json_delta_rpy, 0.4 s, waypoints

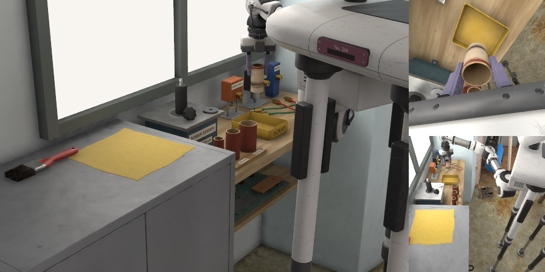R 799 -221 220, -1 -1 -100, -49 -87 1, 43. Base. Camera -844 1050 815, 78 -50 -37, -54 -84 0

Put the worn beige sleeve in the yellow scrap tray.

{"arm": {"position": {"x": -0.4, "y": -11.6, "z": -93.7}, "rotation": {"roll": -0.1, "pitch": 0.0, "yaw": 0.0}, "grip": 0.36}, "base": {"forward": -0.1, "left": 0.0, "turn_left": 0.0}}
